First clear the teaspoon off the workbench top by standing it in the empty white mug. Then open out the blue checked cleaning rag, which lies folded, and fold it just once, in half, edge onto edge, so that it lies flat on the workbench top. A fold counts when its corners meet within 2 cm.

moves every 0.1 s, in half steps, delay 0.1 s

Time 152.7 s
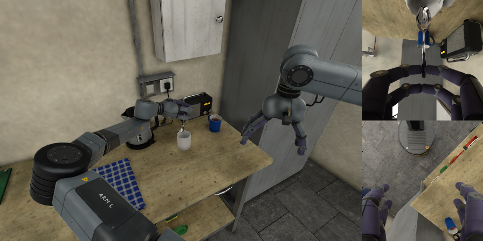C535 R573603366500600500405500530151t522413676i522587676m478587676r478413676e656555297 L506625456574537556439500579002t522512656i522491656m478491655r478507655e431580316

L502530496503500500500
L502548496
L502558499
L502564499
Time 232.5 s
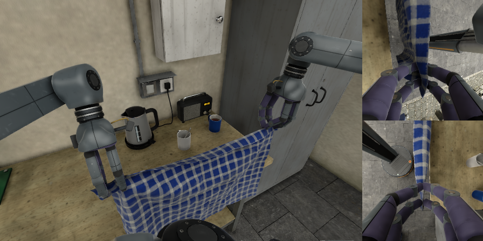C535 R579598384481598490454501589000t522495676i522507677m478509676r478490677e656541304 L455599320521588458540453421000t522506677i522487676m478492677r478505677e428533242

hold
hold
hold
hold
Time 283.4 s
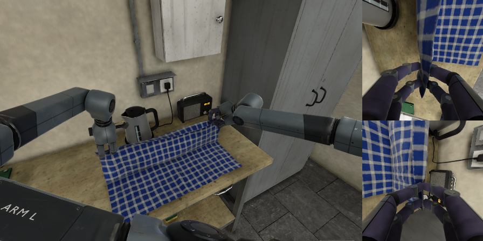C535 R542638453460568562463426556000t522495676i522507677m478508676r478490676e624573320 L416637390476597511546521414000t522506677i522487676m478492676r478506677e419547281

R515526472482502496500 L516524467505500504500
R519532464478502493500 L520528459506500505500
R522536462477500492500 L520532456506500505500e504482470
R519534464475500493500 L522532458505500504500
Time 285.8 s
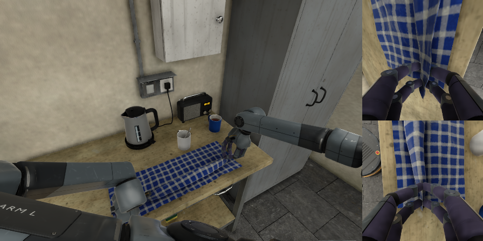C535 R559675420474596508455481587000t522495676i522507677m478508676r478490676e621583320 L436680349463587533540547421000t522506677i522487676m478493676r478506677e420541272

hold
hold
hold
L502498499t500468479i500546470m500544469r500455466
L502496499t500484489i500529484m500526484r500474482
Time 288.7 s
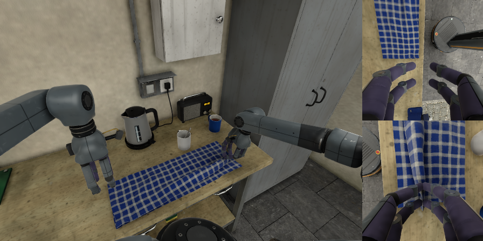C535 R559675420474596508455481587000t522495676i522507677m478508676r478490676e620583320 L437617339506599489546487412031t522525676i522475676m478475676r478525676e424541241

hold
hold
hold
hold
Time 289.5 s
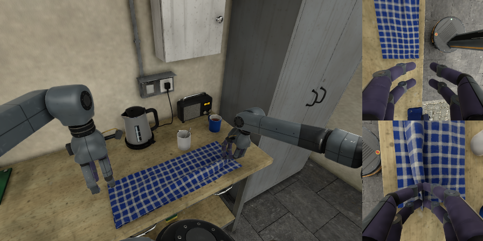C535 R559675420475596508455481587000t522495676i522507677m478508676r478490676e621584320 L436618339506599488546487412031t522525676i522475676m478475676r478525676e424544241

Re508510501 L502522499e498522501
Re508512501 L502526499e498528501
Re510514500 L500532500e501532502
Re510516500 L500534500e501536502
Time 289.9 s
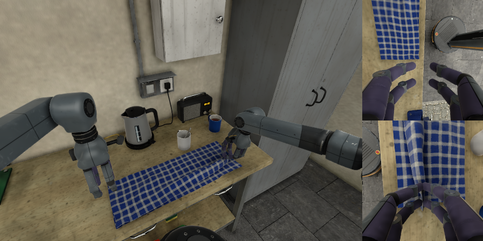C535 R559675420475596508455481587000t522495676i522507677m478508676r478490676e623586320 L436625339506599488546487412031t522525676i522475676m478475676r478525676e424550242

Re510518500 L500536500e500540500
Re510520500 L502538499e498540501
Re507518500 L502540499e498536501
Re506516501 L500542500e500532503
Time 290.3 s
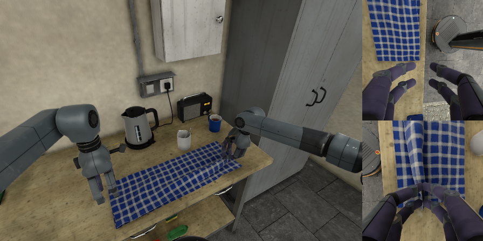C535 R559674420475596508455481587000t522495676i522507677m478508676r478490676e625590320 L437632339506599488546487412031t522525676i522475676m478475676r478525676e424557241

Re506518501 L499544498e500534503
Re504516499 L500536500e500534500
Re504516499 L500532500500500500500e501534502
Re504520499 L502534499e501538502
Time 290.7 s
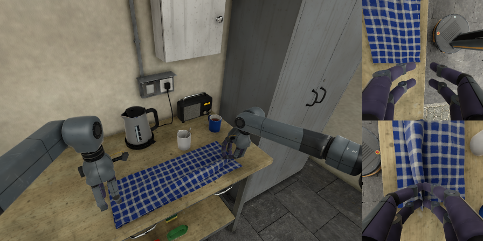C535 R559674420475596508455481587000t522495676i522507677m478508676r478490676e626593320 L436641339506599488546487412031t522525676i522475676m478475676r478525676e424564242

Re504522499 L502536499e500540500
Re504520499 L500534500e500538500
Re503518498 L500530500e500536500
R500500500e502518499 L500526500e502534499
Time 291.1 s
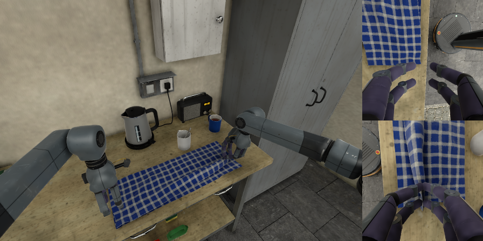C535 R559674420475596508455481587000t522495676i522507677m478508676r478490676e627598320 L436649339506599488546487412031t522525676i522475676m478475676r478525676e424573242

Re502518499 L500520500e502528499
Re500512500 L502516499e500520500
R500500500 L502512499e500512500
Le500506500
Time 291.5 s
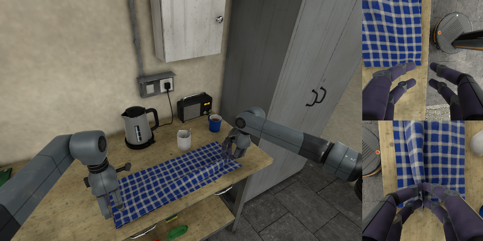C535 R559674420475596508455481587000t522495676i522507677m478508676r478490676e627601319 L436653339506599488546487412031t522525676i522475676m478475676r478525676e424579242

hold
hold
hold
R502502499496500498500
R500504500490500497500
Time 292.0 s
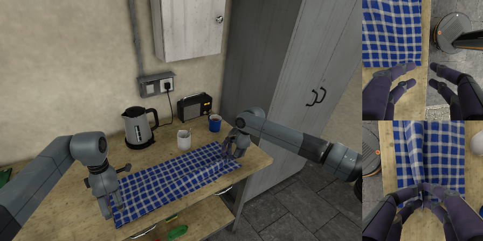C535 R559674420475596508455481587000t522495676i522507677m478508676r478490676e627602319 L436654339506599488546487412031t522525676i522475676m478475676r478525676e424580242

R500504500487500495500
R500506500484498492500
R502510499484498492500
R501514492485500493500
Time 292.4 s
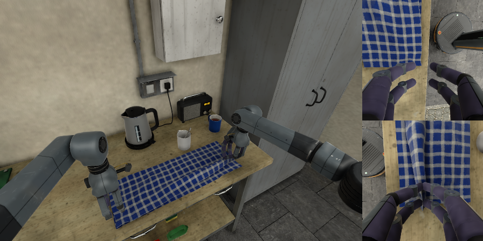C535 R559676420479598497454493588000t522495676i522507677m478508676r478490676e609605321 L437654339506599488546487412031t522525676i522475676m478475676r478525676e424580242

R500508493489500495500e420528491 Le500498500
R504508492493500497500e443532492 L502500499e498498501
R507514493495500496500e474522494 Le497502500
Re492510499
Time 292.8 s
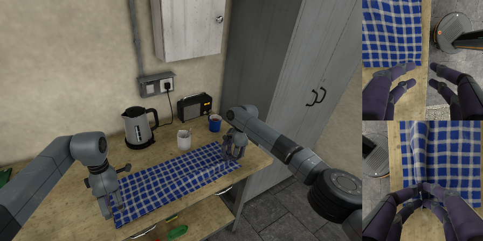C535 R559678418481598490454500589000t522495676i522507677m478508676r478490676e598610319 L436654339506599488546487412031t522525676i522475676m478475676r478525676e424579242

hold
R499500498e502502499
Re507502500
hold
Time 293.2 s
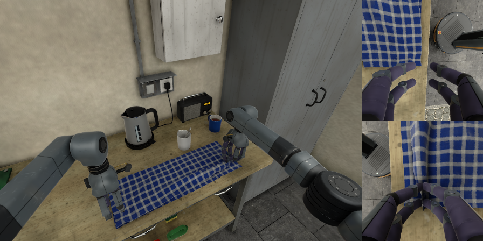C535 R560678417482598489454501589000t522495676i522507677m478508676r478490676e597611319 L436654339506599488546487412031t522525676i522475676m478475676r478525676e424580241

hold
hold
R500502500
hold
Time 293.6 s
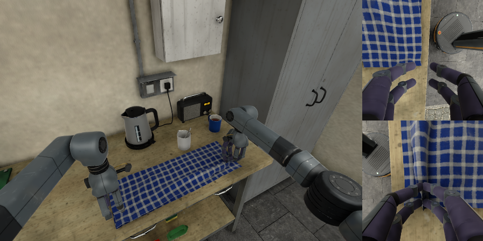C535 R560678417482598489454501589000t522495676i522507677m478508676r478490676e597611319 L436654339506599488546487412031t522525676i522475676m478475676r478525676e424580241

hold
R500504503501500502500
R496504505
R496506505501500502500e510504500
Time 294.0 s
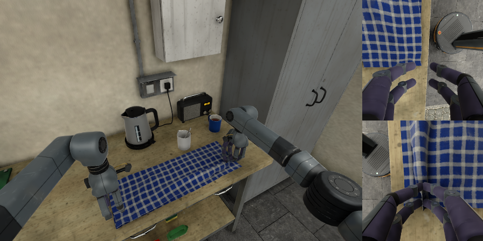C535 R560679418482598490454501589000t522495676i522507677m478508676r478490676e596611319 L436654339506599488546487412031t522525676i522475676m478475676r478525676e424580241

R498504504503500500500e522506504
R502504506503500500500e521506502
R499504506502500503500e511506502 Le498502501
R500504503
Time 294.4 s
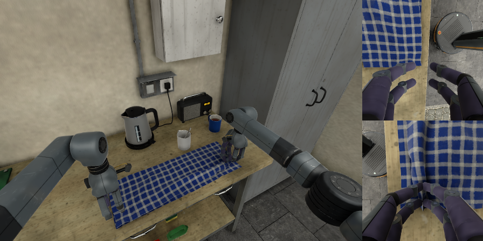C535 R559680419481598492454498589000t522495676i522507677m478508676r478490676e600612319 L437654339506599488546487412031t522525676i522475676m478475676r478525676e424581241

R498506501
R498504501502500499500
hold
hold
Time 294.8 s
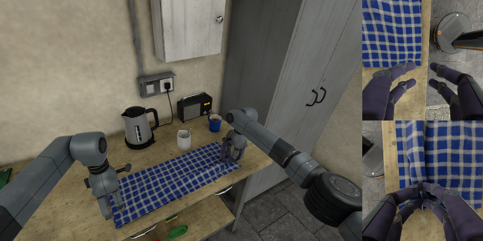C535 R559681420481598493454498589000t522495676i522507677m478508676r478490676e599613319 L436654339506599488546487412031t522525676i522475676m478475676r478525676e424581241

hold
hold
hold
hold
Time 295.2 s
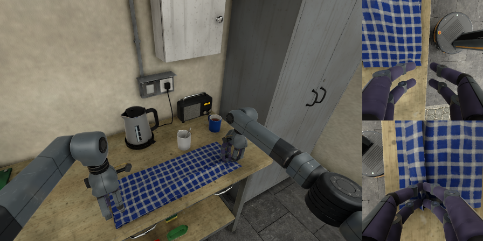C535 R559681420481598493454498589000t522495676i522507677m478508676r478490676e599613319 L436654339506599488546487412031t522525676i522475676m478475676r478525676e424581241

R502500499
hold
hold
hold
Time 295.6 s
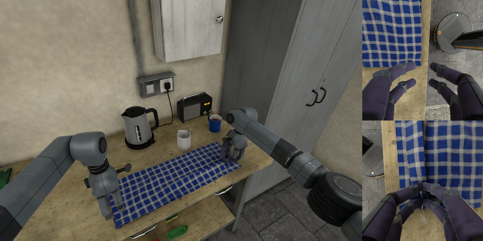C535 R559681420481598493454497589000t522495676i522507677m478508676r478490676e601613320 L437654339506599488546487412031t522525676i522475676m478475676r478525676e424581241

hold
hold
hold
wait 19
R502500496
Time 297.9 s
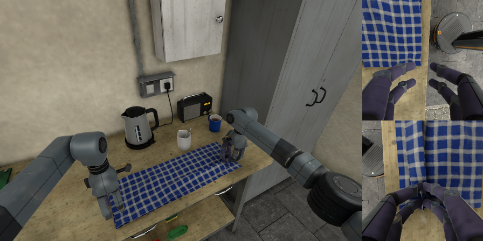C535 R559681420481598493454497589000t522495676i522507677m478508676r478490676e601613320 L436654339506599488546487412031t522525676i522475676m478475676r478525676e424581241

R503500493498500501500
R507500493497500500500
R504500492
R504500492497500500500
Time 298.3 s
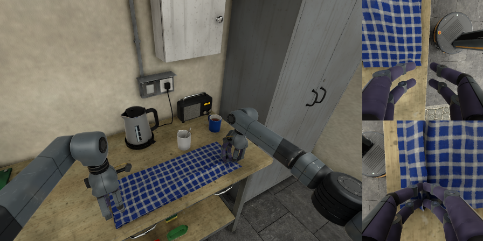C535 R560681418481598492454499589000t522495676i522507677m478508676r478490676e606614320 L437654339506599488546487412031t522525676i522475676m478475676r478525676e424581241

R504500492497500500500
hold
hold
hold
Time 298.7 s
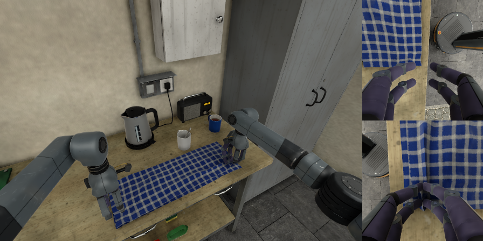C535 R561681417481598491454500589000t522495676i522507677m478508676r478490676e608614320 L436654339506599488546487412031t522525676i522475676m478475676r478525676e424581241

hold
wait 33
R500502500
R500504500
R500506500
